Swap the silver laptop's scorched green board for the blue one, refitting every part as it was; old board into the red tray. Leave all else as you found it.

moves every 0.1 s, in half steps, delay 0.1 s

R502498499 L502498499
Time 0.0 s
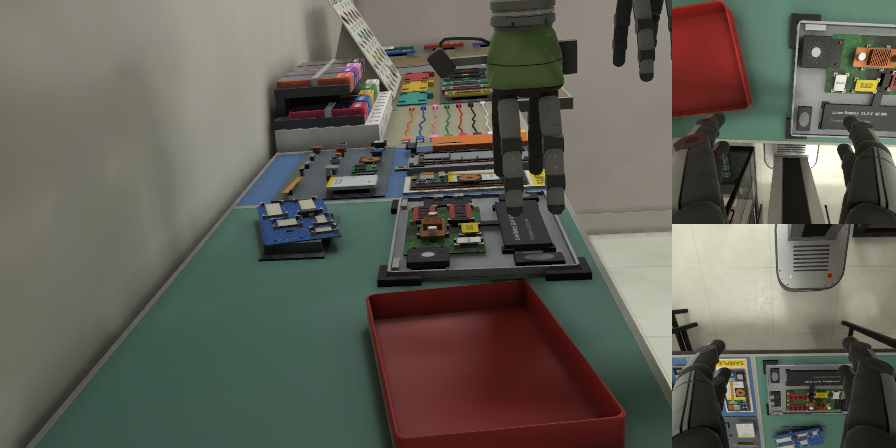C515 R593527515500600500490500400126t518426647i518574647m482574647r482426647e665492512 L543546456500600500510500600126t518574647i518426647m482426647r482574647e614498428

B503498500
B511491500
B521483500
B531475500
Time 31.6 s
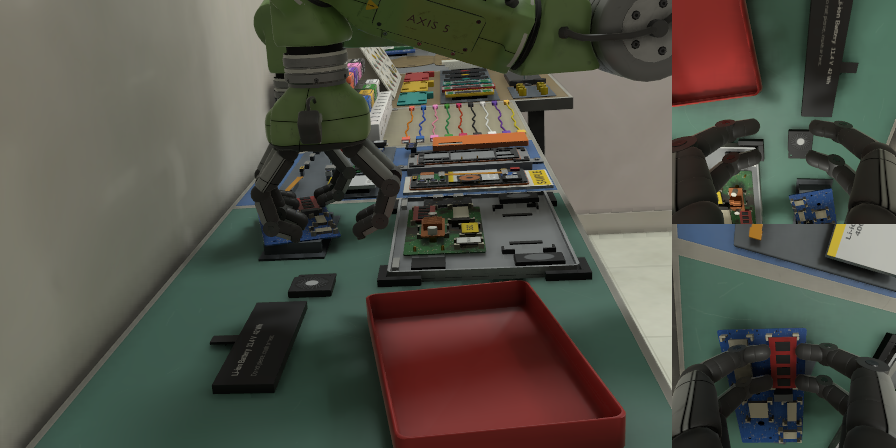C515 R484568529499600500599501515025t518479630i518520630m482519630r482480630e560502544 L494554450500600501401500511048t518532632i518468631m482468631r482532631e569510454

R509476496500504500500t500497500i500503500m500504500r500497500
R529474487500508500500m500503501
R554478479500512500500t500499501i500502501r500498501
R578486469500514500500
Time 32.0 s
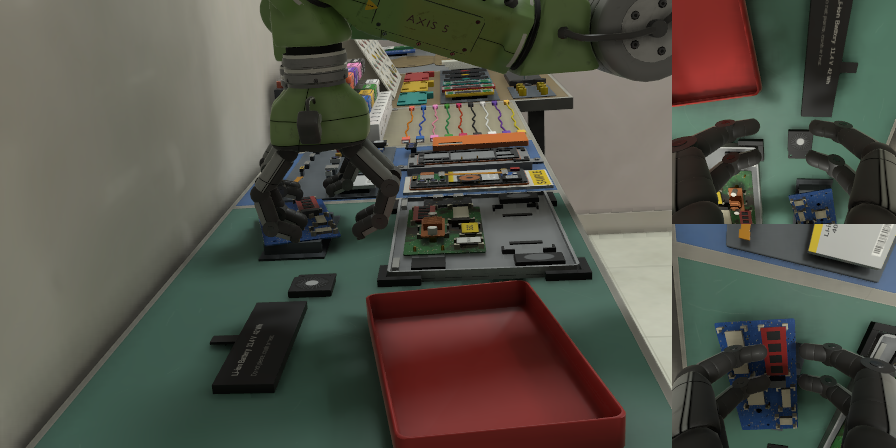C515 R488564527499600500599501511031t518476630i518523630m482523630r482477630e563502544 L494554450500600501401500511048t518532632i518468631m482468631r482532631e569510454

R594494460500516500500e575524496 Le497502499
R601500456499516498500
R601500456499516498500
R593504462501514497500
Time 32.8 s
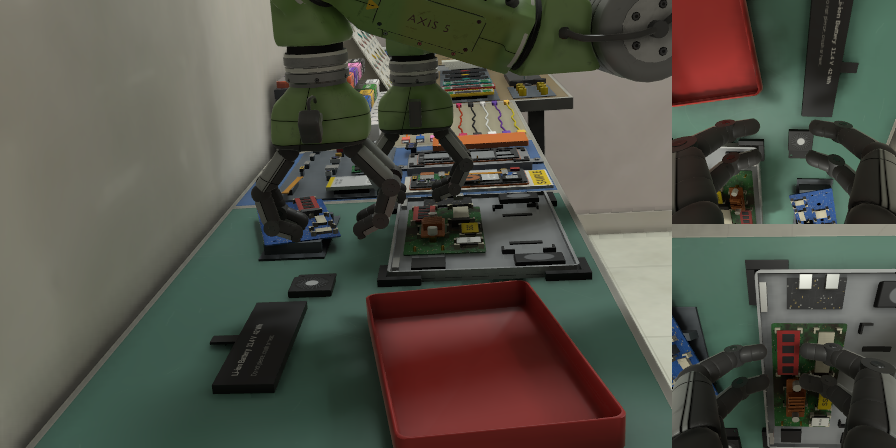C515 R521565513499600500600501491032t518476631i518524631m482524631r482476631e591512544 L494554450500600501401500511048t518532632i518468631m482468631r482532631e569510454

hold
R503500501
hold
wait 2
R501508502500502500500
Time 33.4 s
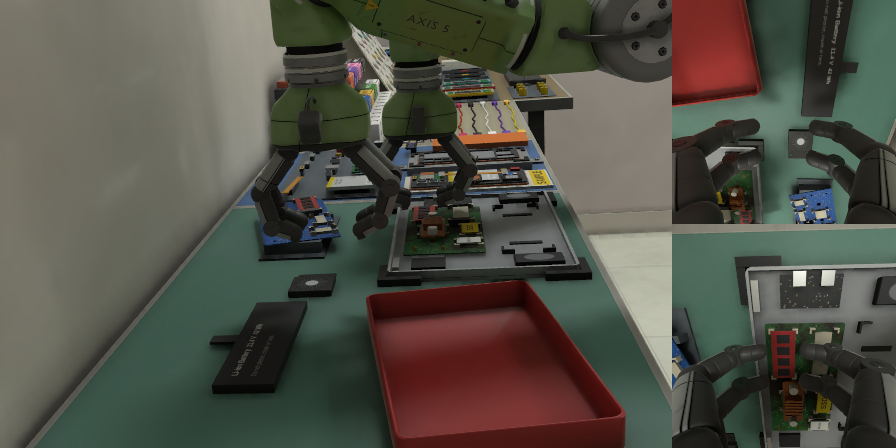C515 R522566512500600500599500490032t518476631i518524631m482524631r482476631e592513544 L494554450500600501401500511048t518532632i518468631m482468631r482532631e569510454

R501518502
R501520502
R501516502
Re498514501
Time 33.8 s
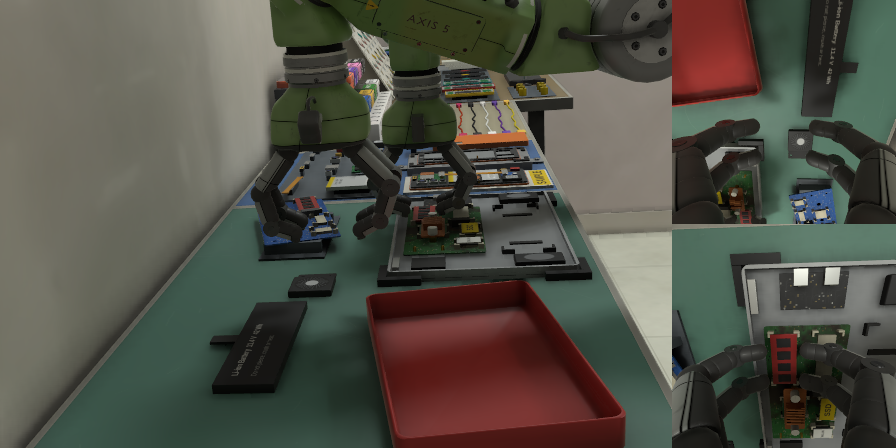C515 R522569512500600500599500489032t518476631i518524631m482524631r482476631e592514544 L494554450500600500401500511048t518532632i518468631m482468631r482532631e569510454

R503502501
hold
hold
Rt500504500i500497500m500497500r500503500
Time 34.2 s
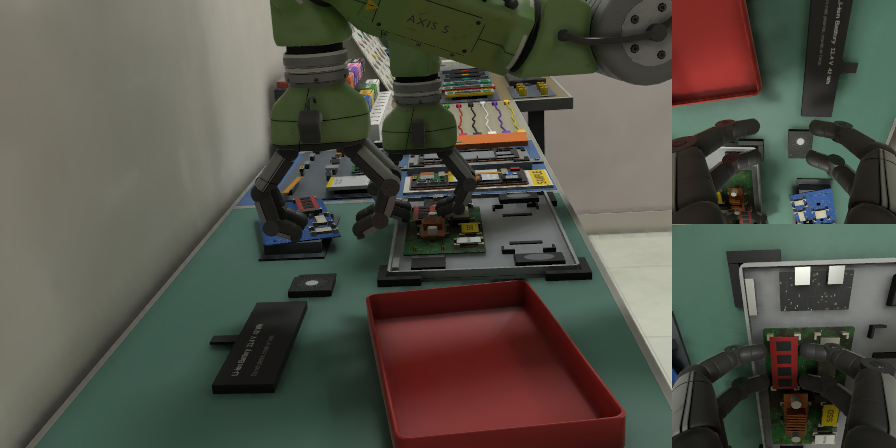C515 R522570513500600500599500489032t518476631i518524631m482524631r482476631e592516544 L494554450500600500401500511048t518532632i518468631m482468631r482532631e569511454

Rt500506500i500495500m500495500r500505500
Ri500495500m500495500r500505500
Rt500503500i500495500m500495500r500505500
Rt500498499i500498499m500499499r500502499
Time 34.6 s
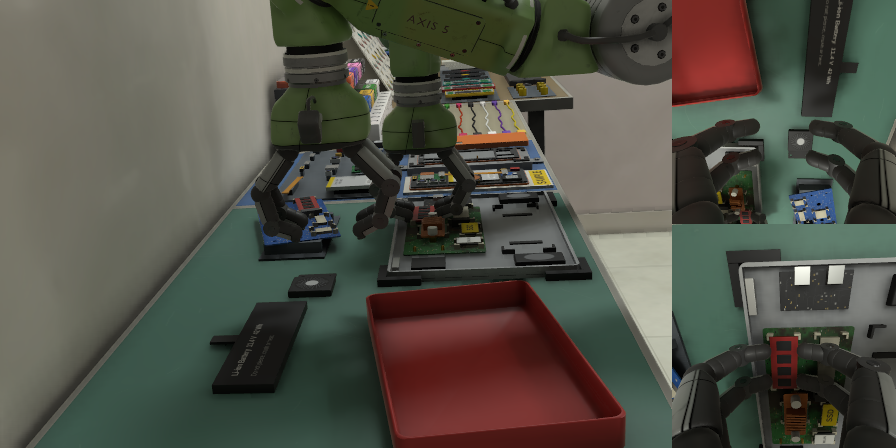C515 R522570513500600500599500489024t518481631i518520631m482520631r482480631e592516544 L494554450500600501401500511048t518532632i518468631m482468631r482532631e569511454

Rt500501498i500495497m500496497r500504497
Ri500495497m500495497r500505497
hold
Rt500502499i500496498m500495498r500505498
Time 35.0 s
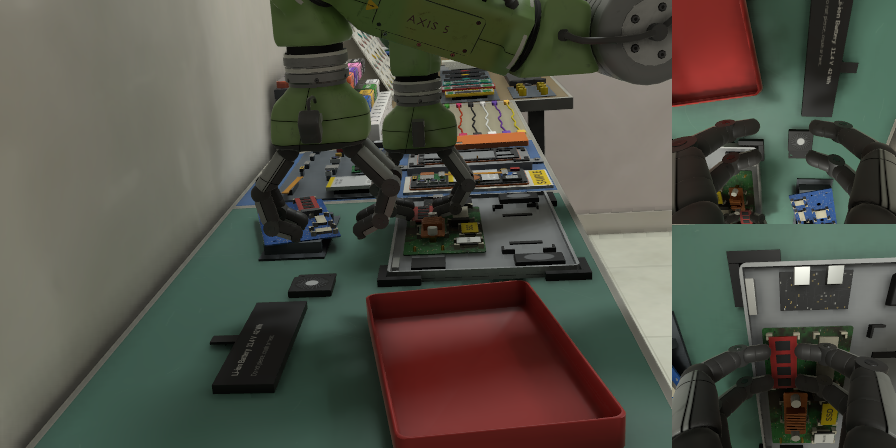C515 R522570513500600500599500489022t518480630i518518630m482519630r482481630e592516544 L494554450500600501401500511048t518532632i518468631m482468631r482532631e569511454

R503498501i500495498m500494498r500506498
R503496501t500503498i500494497r500507497
R501488502t500504498i500493497m500493497
R497478503500498500500
R483468507500494500500
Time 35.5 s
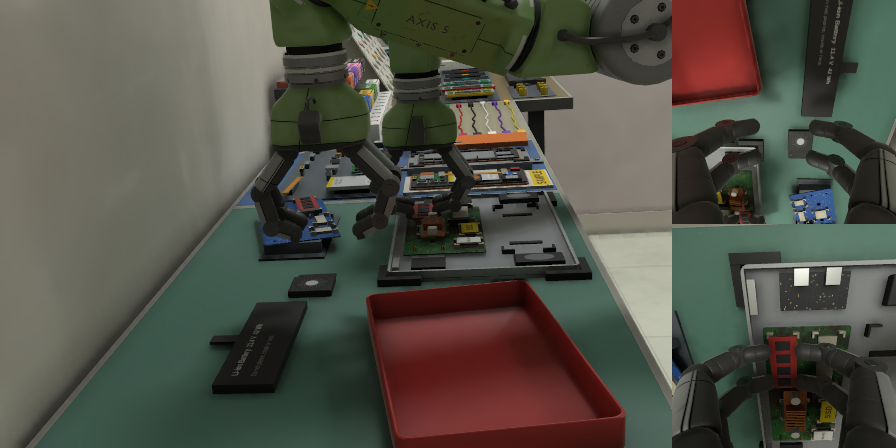C515 R522569513500600500599500489022t518480630i518518630m482519630r482481630e592515544 L494554450500600500401500511048t518532632i518468631m482468631r482532631e569511454

R464464511500490500500
R434474520500488500500
R412488527500486500500
R400496530500486500500
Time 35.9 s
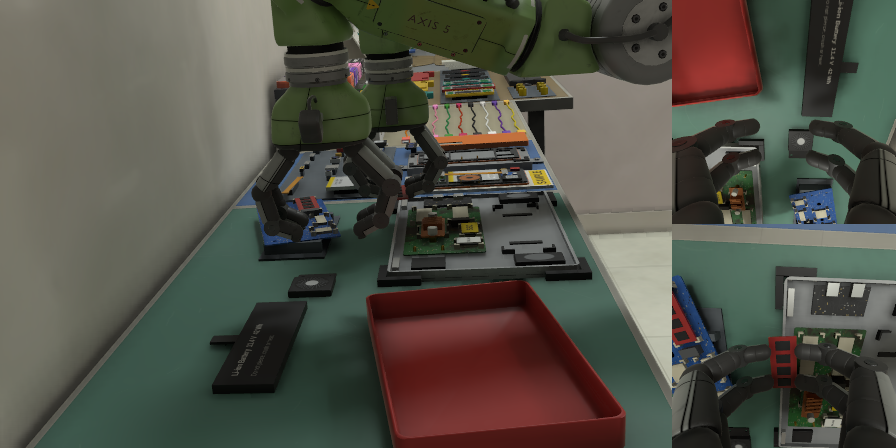C515 R511563516500600500600500497022t518480630i518518630m482519630r482481630e585511542 L494554450500600500401500511048t518532632i518468631m482468631r482532631e569511454

R396498532501486502500
R398498531499486503500
R400496530499486503500
R407498527499488503500 L503498501
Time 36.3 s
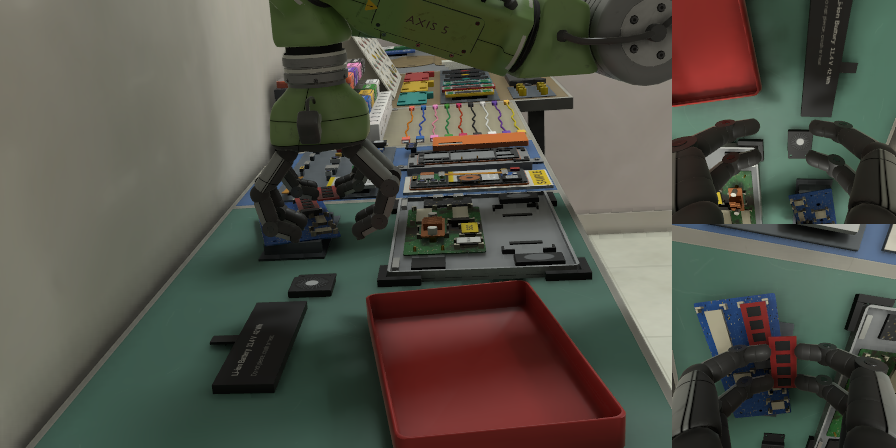C515 R489563522501600500600499507022t518480630i518518630m482519630r482481630e566503541 L494554450500600500401500511048t518532632i518468631m482468631r482532631e569511454

R419500524502490504500
R443502518502492504500
R469502509499494503500
R489502505
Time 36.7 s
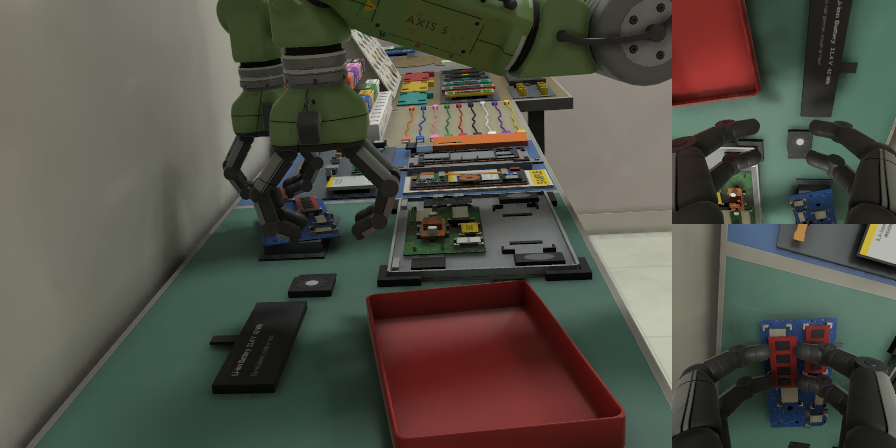C515 R473564527501600501599499514022t518480630i518518630m482519630r482481630e549492541 L494554450500600500401500511048t518532632i518468631m482468631r482532631e569511454

hold
hold
hold
R503510503
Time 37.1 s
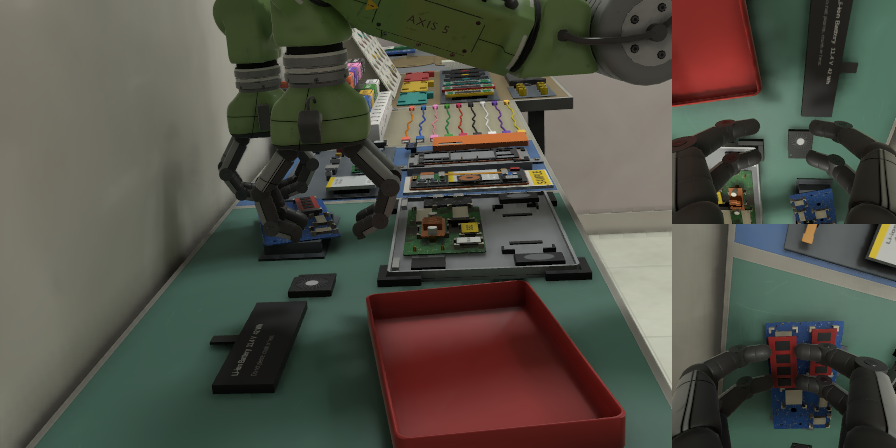C515 R472564527500600500599500515022t518480630i518518630m482519630r482481630e548491541 L494554450500600500401500511048t518532632i518468631m482468631r482532631e569511454

R503520503
R503522503500502500500
R503516503
R503508503
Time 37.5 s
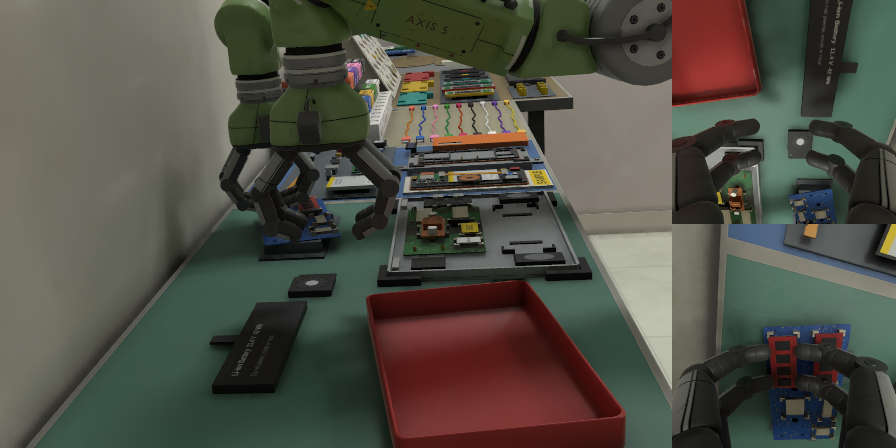C515 R472568527500600500599500514022t518480630i518518630m482519630r482481630e547492541 L494554450500600501401500511048t518532632i518468631m482468631r482532631e569511454

R503502501499500503500
hold
hold
Rt500503499i500495499m500494498r500506498
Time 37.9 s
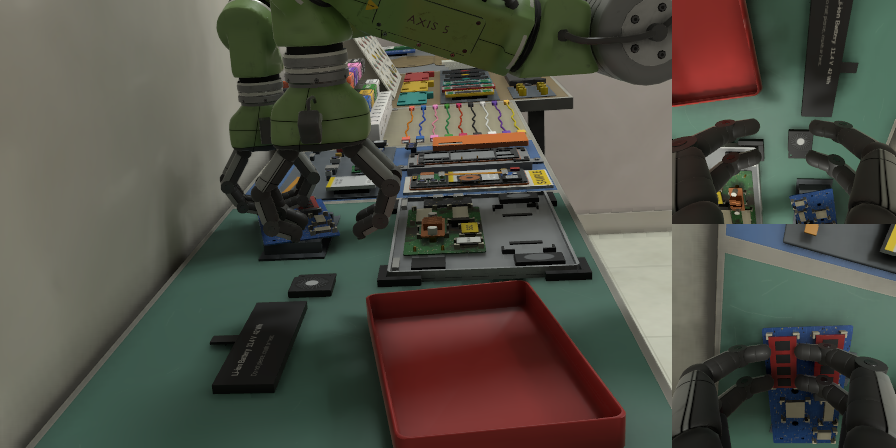C515 R472568527499600500599501514022t518480630i518518630m482519630r482481630e548493542 L494554450500600501401500511048t518532632i518468631m482468631r482532631e569511454

R503500503t500501499i500498499m500498499r500502499
R505498502t500499500i500501500m500501500r500499500
R504496500t500498500
R504488500t500498500i500503500m500503500r500498500
R502480499t500497500i500503500m500503500r500497500
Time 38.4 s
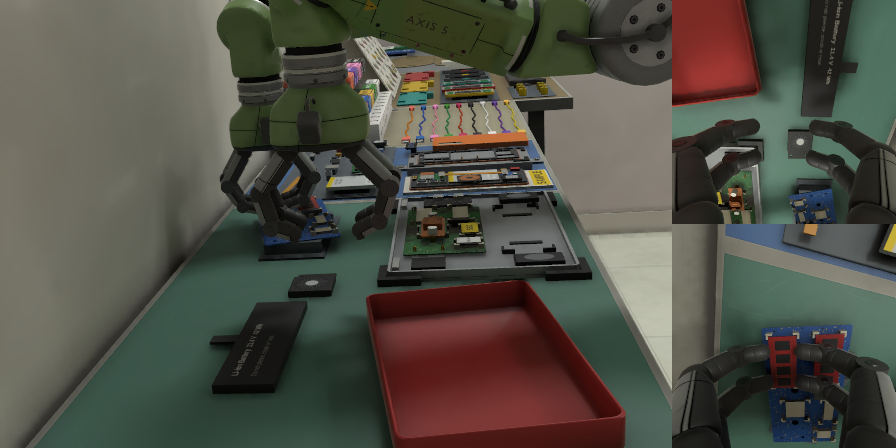C515 R472568527500600500599500514024t518479630i518519630m482519630r482480630e548493542 L494554450500600501401500511048t518532632i518468631m482468631r482532631e569511454

R503482492500498500500i500504500m500504500r500496500
R503490488i500503501m500503501
R503496492t500499501
hold
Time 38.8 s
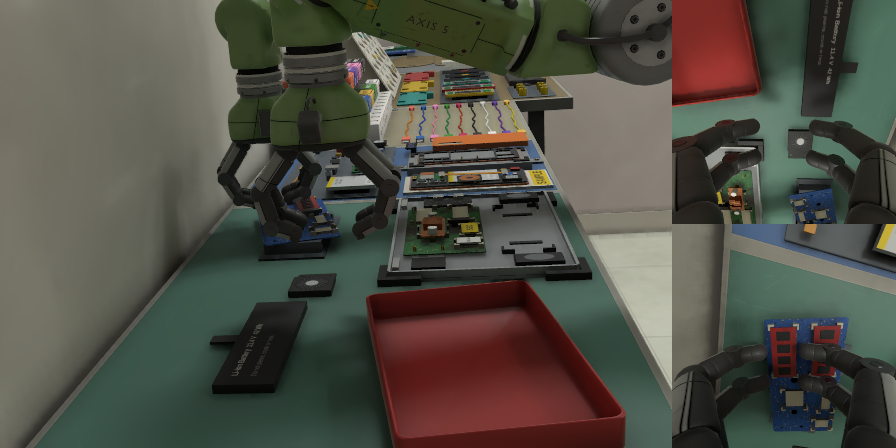C515 R472565525500600500599500515030t518476630i518523630m482523630r482477630e548492541 L494554450500600500401500511048t518532632i518468631m482468631r482532631e569511454

Ri500501500
R503498501
Rt500504500i500497500m500497500r500502500
Rt500506500i500495500m500495500r500505500
Rm500495500
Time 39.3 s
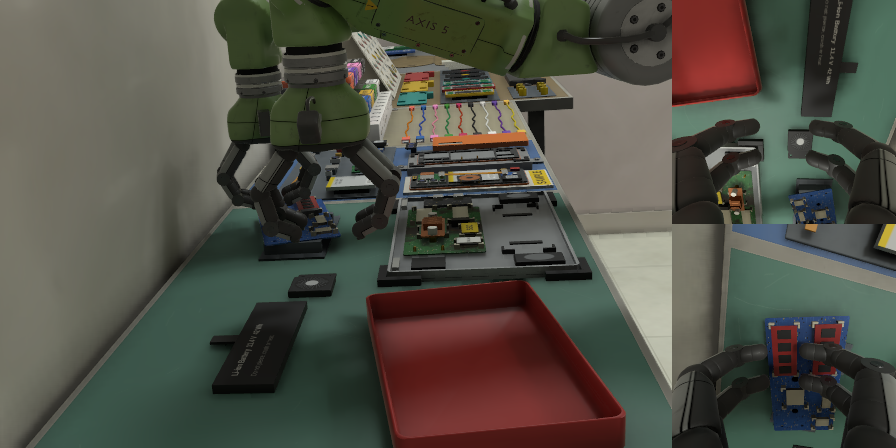C515 R472566525500600500599500515028t518478631i518522630m482522631r482477630e548492541 L494554450500600500401500511048t518532632i518468631m482468631r482532631e569511454

Rt500503500i500495500m500495500r500505500
Rt500502500i500495500m500495500r500505500
Rt500502500i500495500m500495500r500504500
Rt500503500i500495500m500495500r500505500
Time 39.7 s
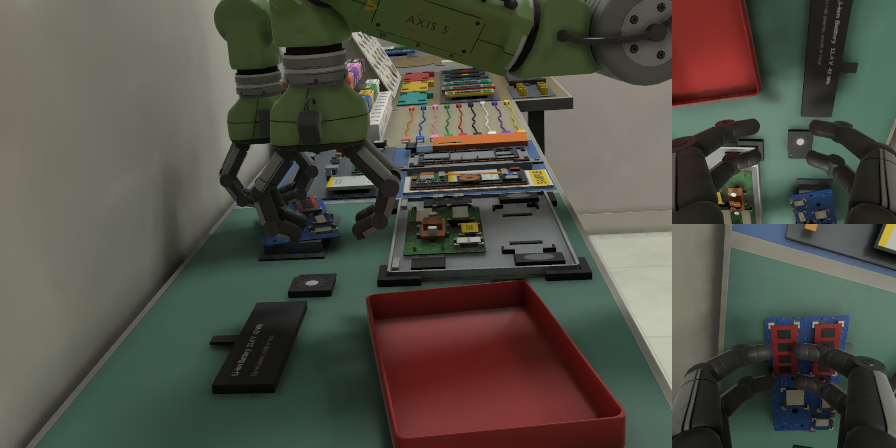C515 R472566525500600500599500515018t518482631i518516631m482516631r482483630e548492541 L494554450500600501401500511048t518532632i518468631m482468631r482532631e569511454

Rt500504500i500495500m500495500r500505500
Rt500504500i500495500m500495500
Rt500504500i500495500m500495500r500505500
Rt500504500i500495500m500495500r500505500
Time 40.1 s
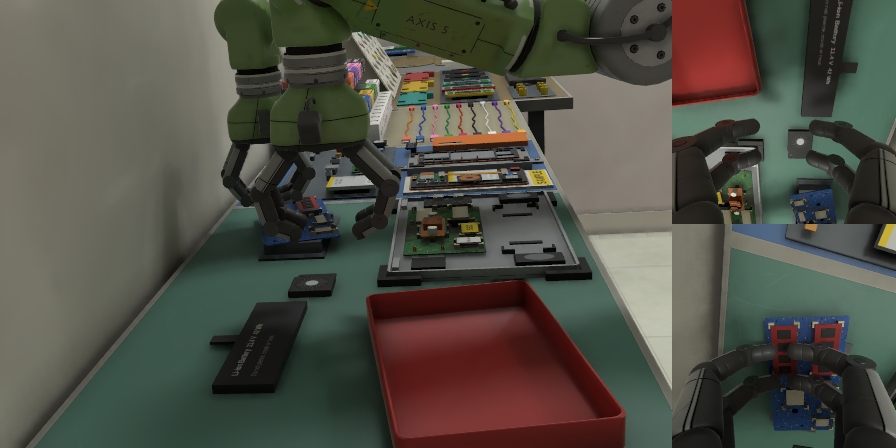C515 R472566525500600500599500515008t518487631i518510631m482510631r482488630e548492541 L494554450500600501401500511048t518532632i518468631m482468631r482532631e569511454

Rt500504500i500495500m500495500
Rt500504500i500496500m500496500r500505500
Rt500505500r500504500
Rt500505500
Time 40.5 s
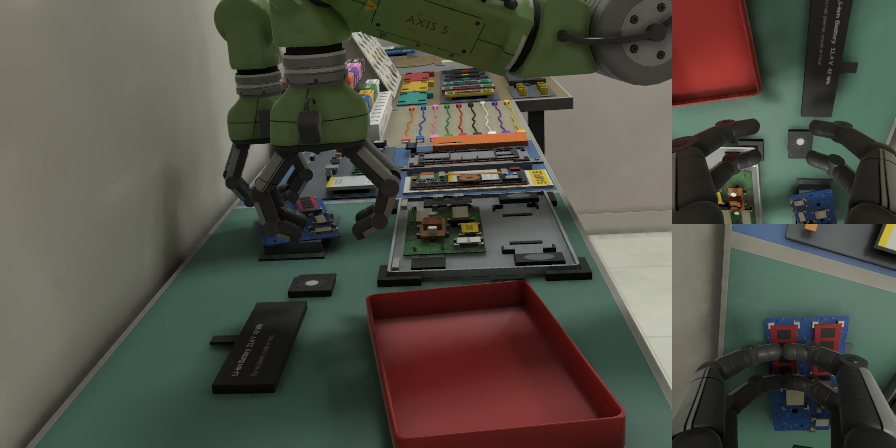C515 R472566525500600500599500515000t518491631i518506631m482506631r482493631e548492541 L494554450500600501401500511048t518532632i518468631m482468631r482532631e569511454

R503502501t500504497i500493496m500492496r500507496
R503506503t500502497i500495497m500494497r500504497
R505510502
R505512502r500504498
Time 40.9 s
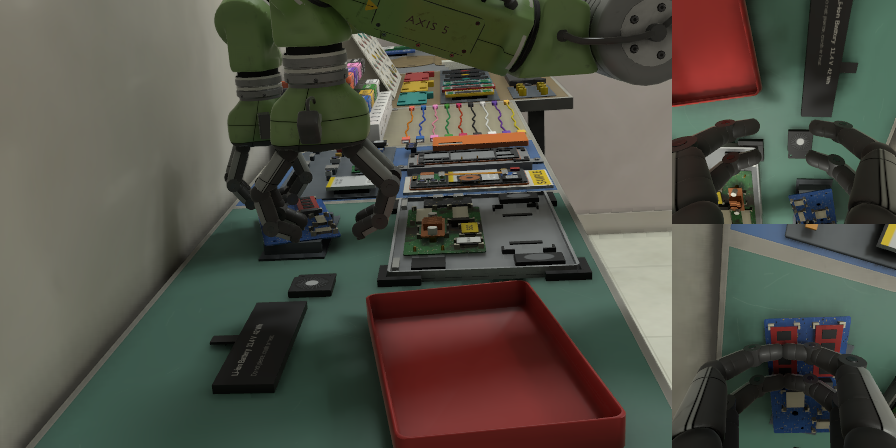C515 R472567525500600500599500515000t518493631i518505631m482505631r482493631e548492541 L494554450500600501401500511048t518532632i518468631m482468631r482532631e569511454

R505512502t500502499m500496498
R508518503t500508495i500487492m500487492r500513492
R510524502t500514490i500479485m500480485r500522484
R512530503t500517488i500476481m500476482r500526481
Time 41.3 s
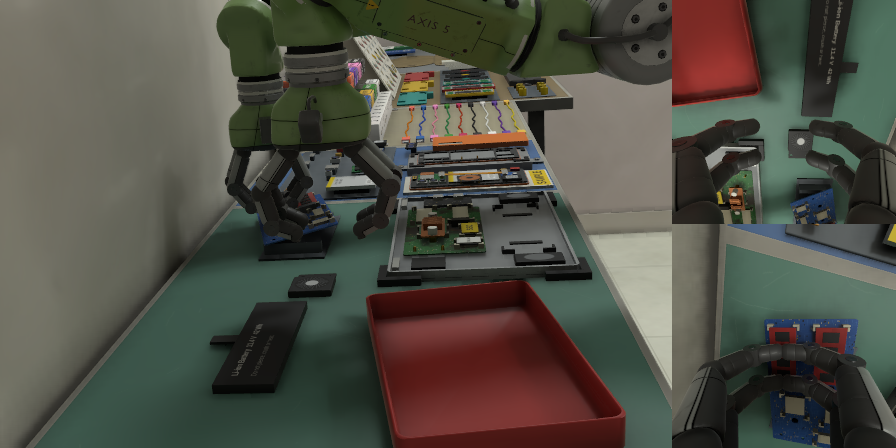C515 R472568525499600500599501515000t518493630i518504630m482504629r482493630e548492541 L494554450500600501401500511048t518532632i518468631m482468631r482532631e569511454

R515536504t500516488r500525482
R515542504
R515546504
R517548504t500512492i500481487m500481488r500520488
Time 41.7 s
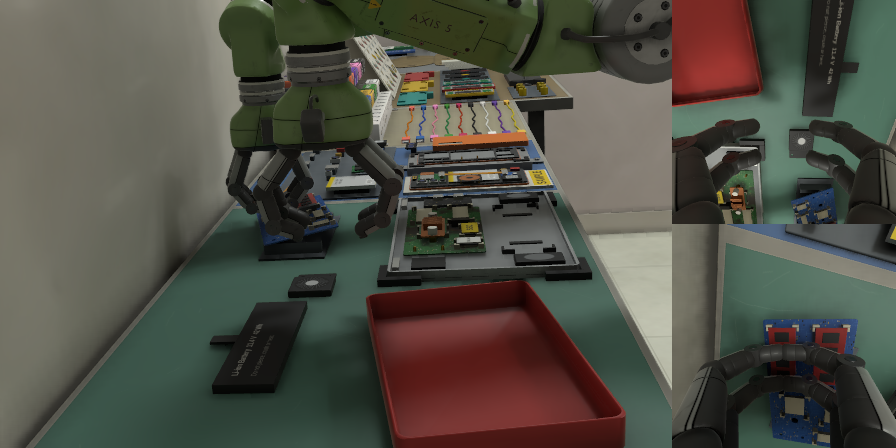C515 R472568525498600499599502515000t518494629i518504629m482504628r482494629e547492541 L495554450500600501401499511048t518532632i518468631m482468631r482532631e569511454

Rt500507495i500487492m500487493r500514493
Rt500503498i500494496m500493497r500508497
Rt500499500i500500499m500499501r500502500
R517548504t500499500i500501500m500500501
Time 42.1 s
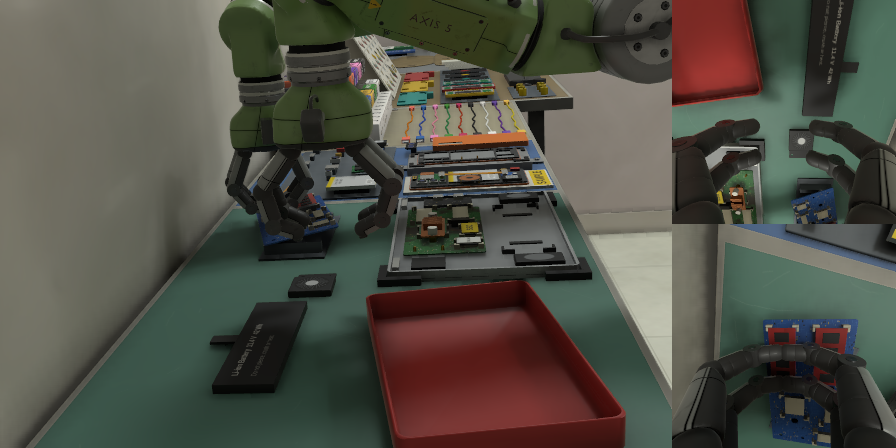C515 R472568525498600499599502515000t518493629i518504628m482504627r482493628e547492541 L495554450500600501401499511048t518532632i518468631m482468631r482532631e568511454

Rr500502501
R518544505t500506497i500491496m500491497r500511495
R515536504t500512493i500483490m500483491r500520489
R512528503t500515491i500479486m500478487r500524485
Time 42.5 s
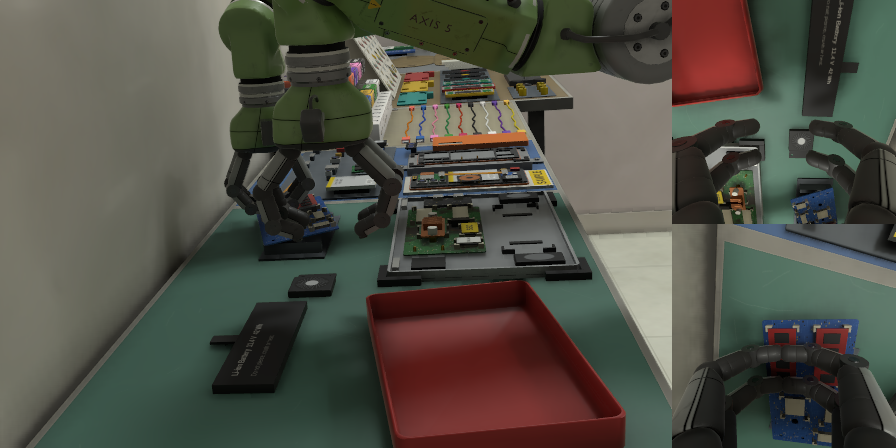C515 R472569525498600499599502515000t518492628i518504627m482504626r482492627e547492541 L494554450500600501401500511048t518532632i518468631m482468631r482532631e568511454

R510518502t500515491i500478485m500478486
R508508503r500524485
R505500502t500515491m500477485
R505500502t500515490i500477483m500477484
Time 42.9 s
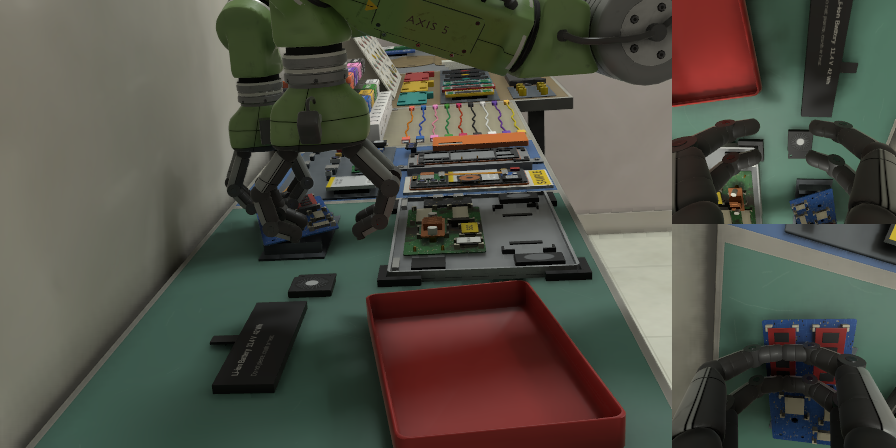C515 R472568525500600499599500515000t518494628i518504629m482504628r482494628e547492541 L494554450500600501401500511048t518532632i518468631m482468631r482532631e569511454

R505500502r500524483
Rt500515489m500476482
R503498501500500500500t500514490i500478483m500478483r500523483 L503498501
Rt500510493i500484488m500483488r500517488
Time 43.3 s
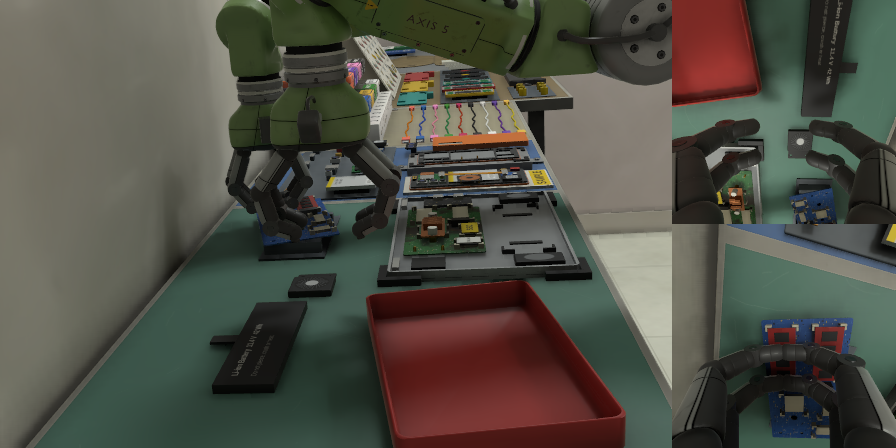C515 R472568525500600500599500515000t518494629i518504629m482504629r482494630e548492541 L494554450500600501401500511048t518532632i518468631m482468631r482532631e569511454

R503498503t500505496i500490493m500489493r500512493
R504496505t500501498i500496497m500495497r500505497
R504492505t500498500i500501500m500500499r500501499
R503486503m500500499r500501499
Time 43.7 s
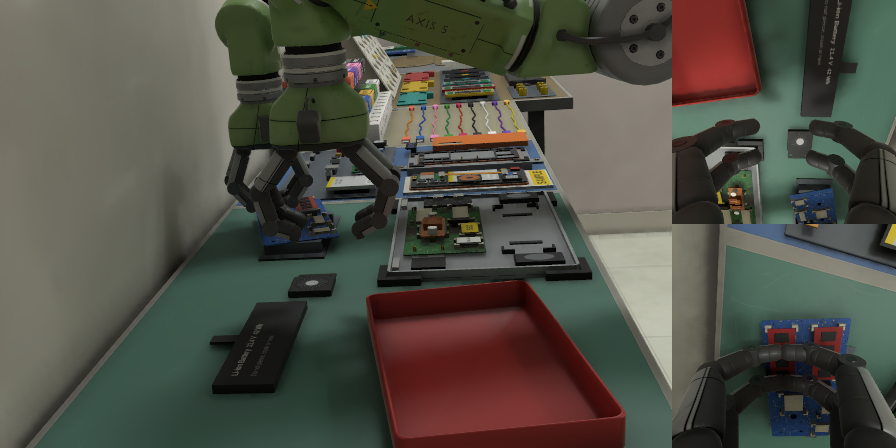C515 R472567526500600500599500515000t518492629i518504629m482505630r482493630e548492541 L494554450500600501401500511048t518532632i518468631m482468631r482532631e569511454

R531488506r500501499e528534505
R568496512t500501499i500499499m500498499r500502498e568574512
R575504513t500507495i500489492m500489492r500512491
R543502508t500513490i500481485m500481484r500520484
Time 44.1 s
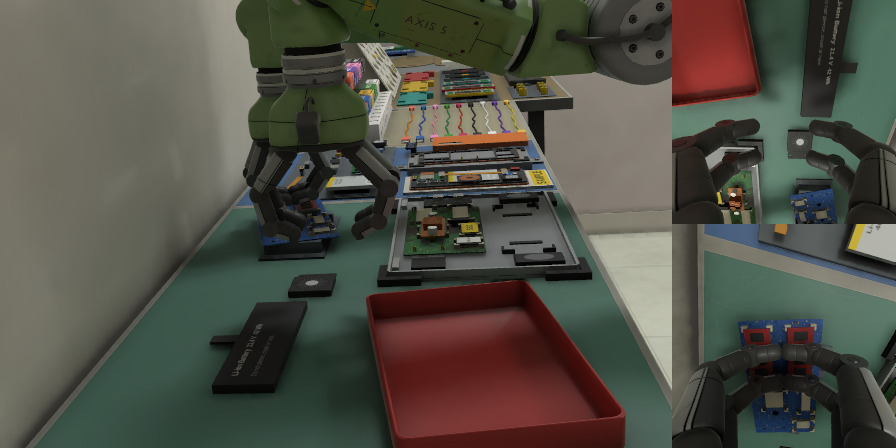C515 R481566527499600500599501515000t518491629i518505629m482506629r482493630e555500542 L494554450500600501401500511048t518532632i518468631m482468631r482532631e569511454

R514506503i500482485m500481484r500519484
R503512501t500508495i500488491m500487491r500513491
R501516502t500503498i500494496m500493496r500507496
R504516500t500499500i500500499m500499499r500501499
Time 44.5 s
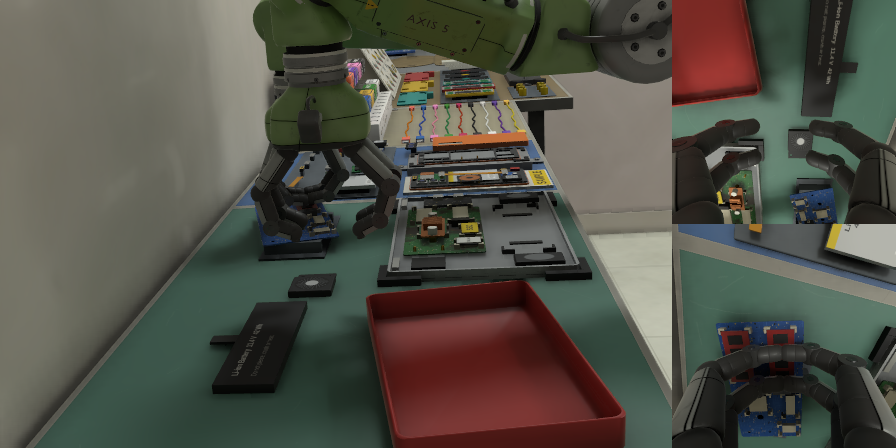C515 R484568528500600500599500515000t518493628i518504628m482505628r482494628e560505543 L494554450500600501401500511048t518532632i518468631m482468631r482532631e569511454

R509516501t500501500i500498499m500497499r500503499
R512524502t500508496i500488493m500487493r500513493
R512530503t500515491i500480485m500479486r500521486
R512536503i500479485m500478486r500522486
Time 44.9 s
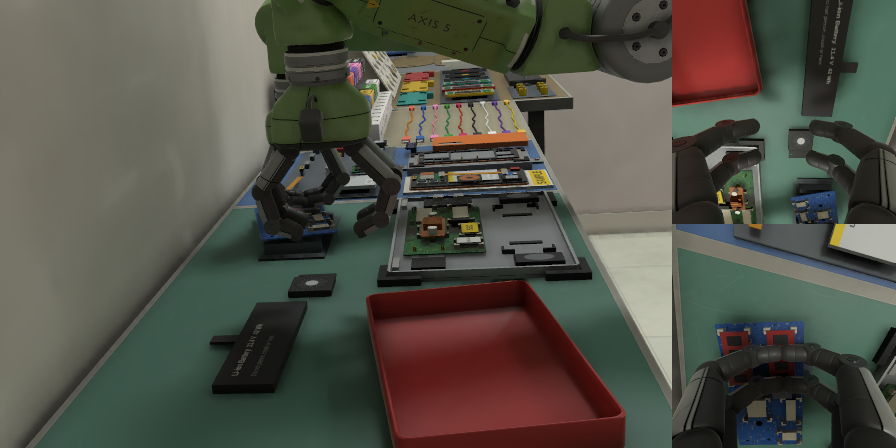C515 R484568528498600499599502515000t518493628i518504628m482505626r482493627e560505543 L494554450500600500401500511048t518532632i518468631m482468631r482532631e569510454

R514540503t500514491
R515544504t500514491i500478484r500523486
Rm500478487
Rt500515491m500477487r500523487
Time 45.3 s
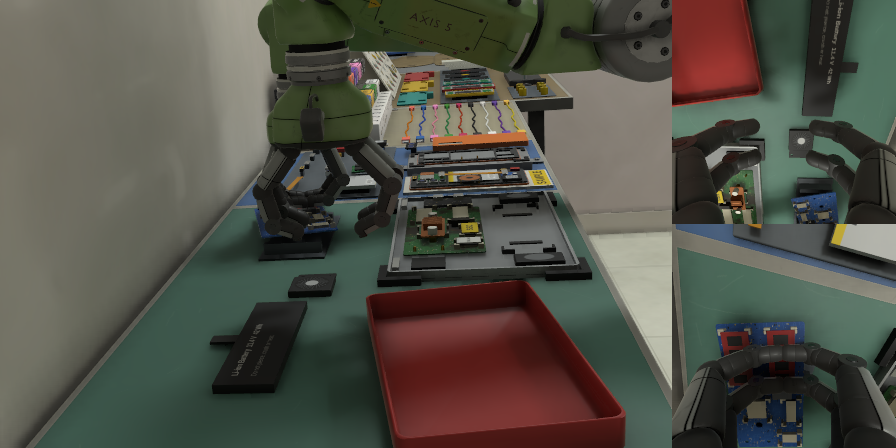C515 R484569528497600498599503515000t518494628i518504628m482505626r482493626e561506544 L495554450499600501401499511048t518532632i518468631m482468631r482532631e569510454

Ri500477484
Rr500524487
Rm500476487
R514540503t500515490
